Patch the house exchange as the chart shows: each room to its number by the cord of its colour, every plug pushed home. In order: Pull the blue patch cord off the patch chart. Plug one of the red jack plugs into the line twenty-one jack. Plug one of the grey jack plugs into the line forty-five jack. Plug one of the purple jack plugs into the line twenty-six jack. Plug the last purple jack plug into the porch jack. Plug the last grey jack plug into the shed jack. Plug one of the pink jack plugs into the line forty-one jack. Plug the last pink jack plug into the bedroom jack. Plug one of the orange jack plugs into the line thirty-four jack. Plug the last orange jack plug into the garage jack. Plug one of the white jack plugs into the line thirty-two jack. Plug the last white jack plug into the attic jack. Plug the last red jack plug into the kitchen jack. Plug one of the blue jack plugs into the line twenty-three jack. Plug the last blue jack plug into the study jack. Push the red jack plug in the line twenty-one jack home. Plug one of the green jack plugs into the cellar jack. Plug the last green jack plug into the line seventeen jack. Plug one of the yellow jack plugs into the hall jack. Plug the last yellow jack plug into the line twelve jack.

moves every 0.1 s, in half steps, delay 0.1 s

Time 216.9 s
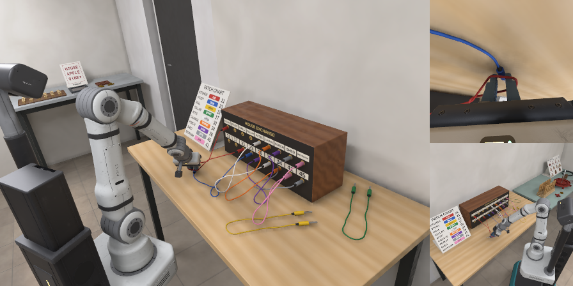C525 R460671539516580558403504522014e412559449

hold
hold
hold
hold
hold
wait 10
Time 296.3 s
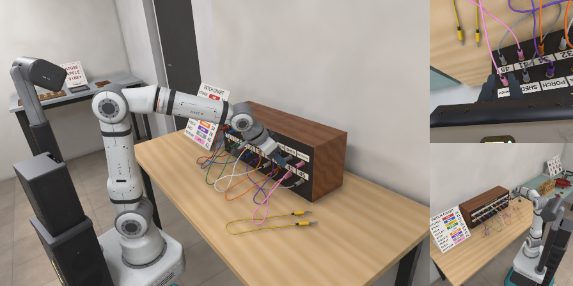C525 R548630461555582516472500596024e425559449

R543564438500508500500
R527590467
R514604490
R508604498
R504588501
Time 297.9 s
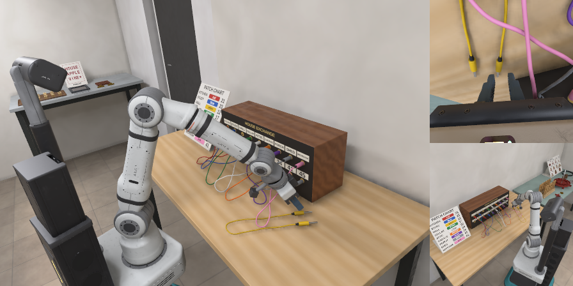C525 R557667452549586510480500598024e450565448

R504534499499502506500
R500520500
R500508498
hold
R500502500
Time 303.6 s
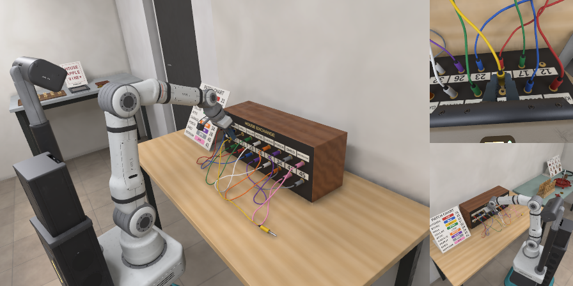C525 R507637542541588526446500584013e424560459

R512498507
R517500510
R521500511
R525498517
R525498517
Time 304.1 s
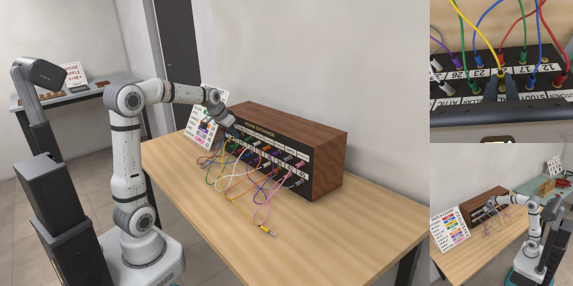C525 R511637544540588526446500584013e427560461

R527498518
R525498519
R529498520
R523498517
R513498511
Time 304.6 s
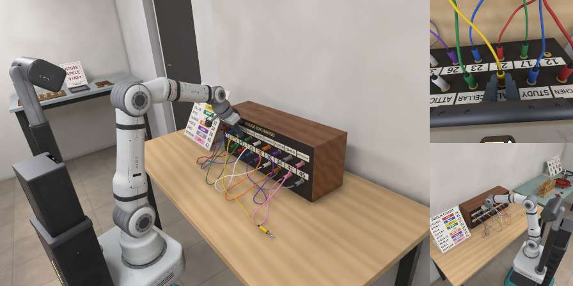C525 R515637547539589525446500584013e431561466

R506498507
R500498502
R499498502
hold
hold
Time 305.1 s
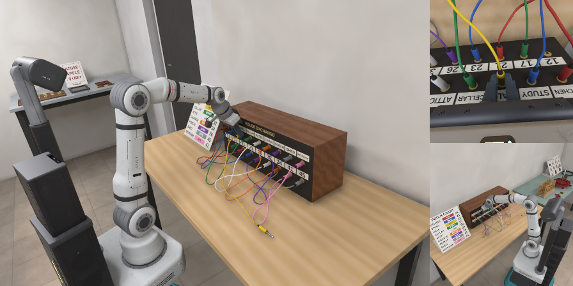C525 R515637547540588525446500584013e430561465

hold
R499498502502500500511
hold
hold
hold
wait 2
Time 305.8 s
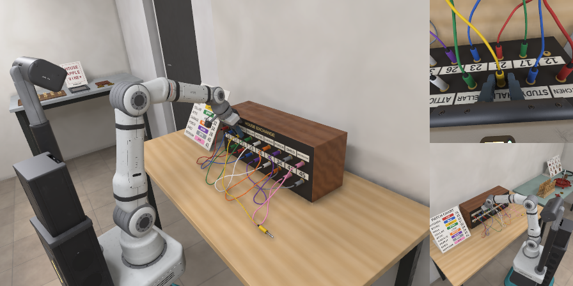C525 R515637547540588526446500584024e430561465

R495490495
R483478488
R466462479
R454452472
R451454456500504500500
R454464437500512500500
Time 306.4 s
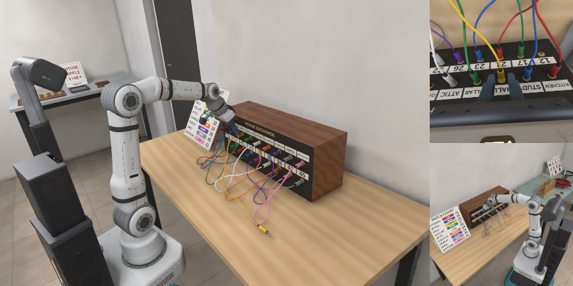C525 R507629542541587526447500585024e422559456

R471484423500524500500
R495506417500532498500
R511524417500536498500
R517528416500538498500
R517526416500538498500
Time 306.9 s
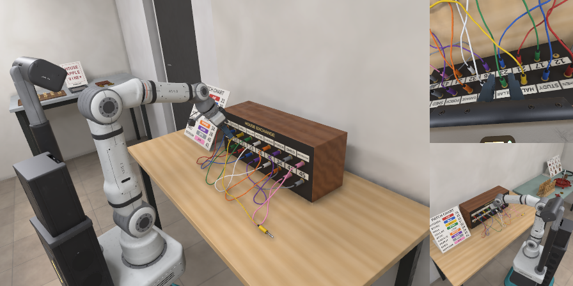C525 R504629522547587516469499595024e413559446

R517526416500538498500
R517528416499538496500
R517526418499538496500
R517526418500538498500
R517526416500540498500
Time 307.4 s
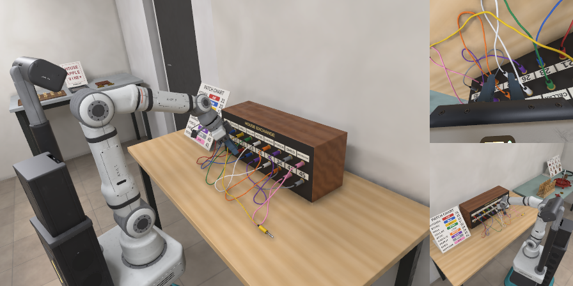C525 R509636500552586500502499600024e409559444

R515528416497540497500
R515526416497538497500
R517526416498538499500
R517526416500538498500
R517528416497538497500
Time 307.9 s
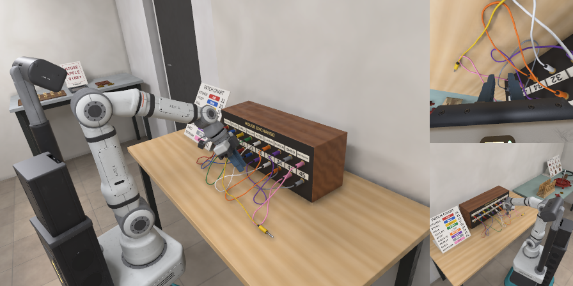C525 R514643478550585482536499593024e410559445

R515526416497538497500
R517526418498538499500
R517526418498538499500
R517526418497538497500
R515526416497538497500
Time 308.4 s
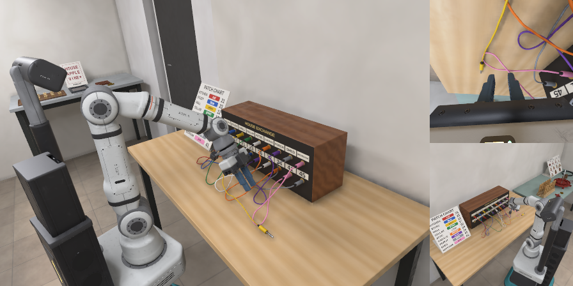C525 R519650456542584465565499576024e416559449

R515530418496536499500
R519536424496532499500
R517540441498524499500
R512540464500514498500
R506530484
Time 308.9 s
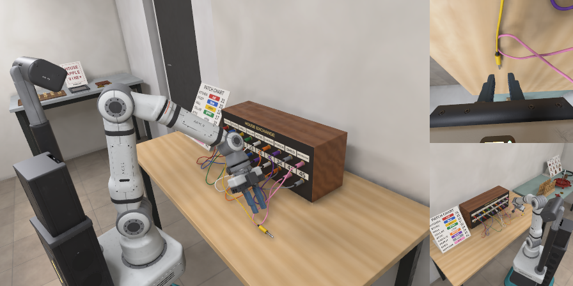C525 R523658439533582454582499557024e426559451

hold
R500502500
hold
hold
R501518496499498502493
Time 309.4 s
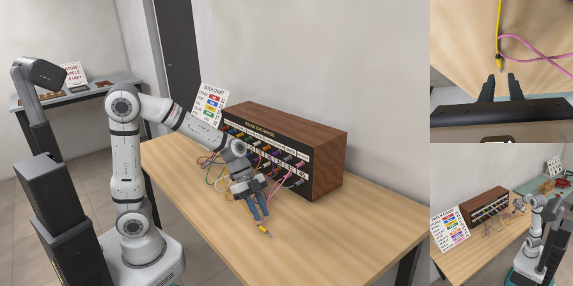C525 R524662437532582453584499555024e430560451

R504534491497496503500
R504540491
R501534496
R500530498
R500524500
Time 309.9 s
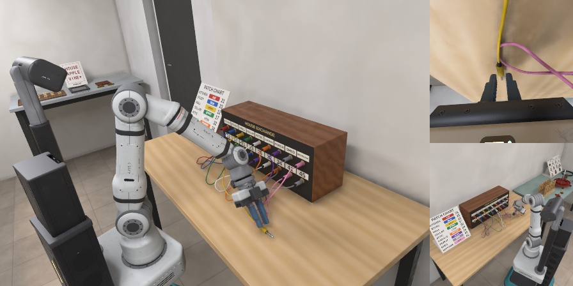C525 R524670435532582452583501556017e436561452

R500514500
R500506500
hold
hold
R500500500500498500483
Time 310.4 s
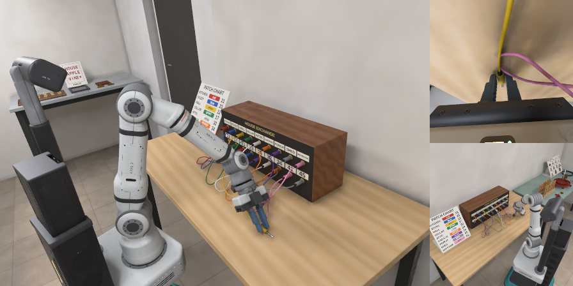C525 R524673435532582452583501556017e438561452

hold
hold
hold
R500496500
R500480500
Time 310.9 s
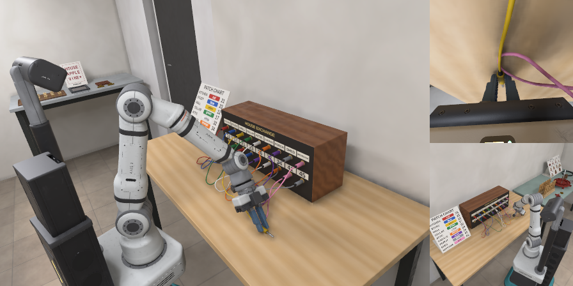C525 R524673435532582453582501557013e437561452

R500464500
R500458500
R500464500
R500478500
hold
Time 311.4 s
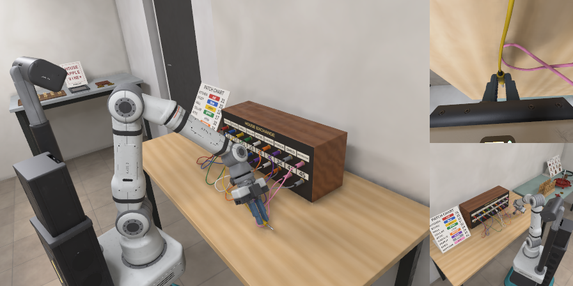C525 R524664435532582453582501557013e431560451

hold
hold
R500476502
R499450504501500498500
R494428520501494498500
R489422540500488500500
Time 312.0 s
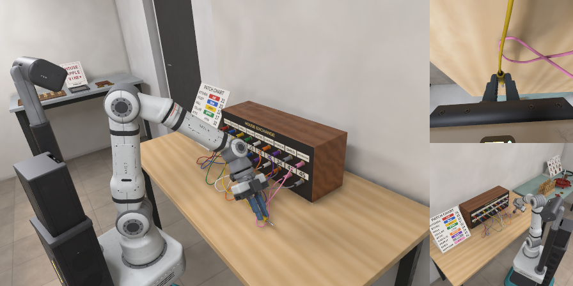C525 R524658436533582453582500557013e425559450

R481434568500478502500
R474454590500470502500
R472470605500464500500
R473476609500464500500
R471476610500464500500
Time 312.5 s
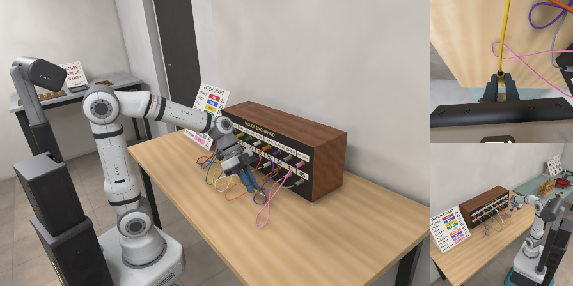C525 R518644457544581462566500575013e412559447

R471476612502464501500
R471478612502462501500
R473478611500462502500
R473476611500464500500
R473476611502464500500
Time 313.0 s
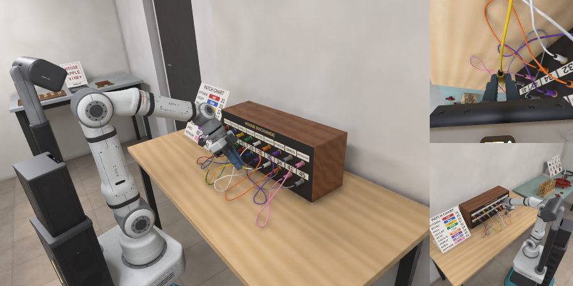C525 R510637486553582477539501592013e410559444

R471478612502462501500
R471476612500462502500
R472476614500462502500
R474476613502464500500
R473476611502464500500
